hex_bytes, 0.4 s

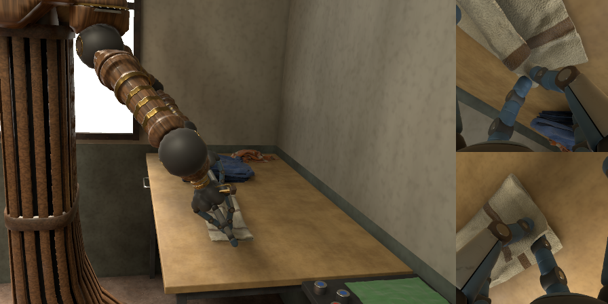R 34 631 1349, 48 87 12, -84 50 -21, 0, tips 0 -9 181, 116 0 177, 0 8 183, -116 0 177. L -7 631 1753, 48 87 12, -84 50 -21, 1, tips 0 9 179, 116 0 177, 1 -12 180, -115 0 177. Base. Camera 1484, 2 26 97, 100 -7 0

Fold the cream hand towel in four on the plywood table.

7EA8787FD800800800FFF8008008008008008008008008008008008007FA8887F8800800800FFF800800800800800800800800800800800800800800800
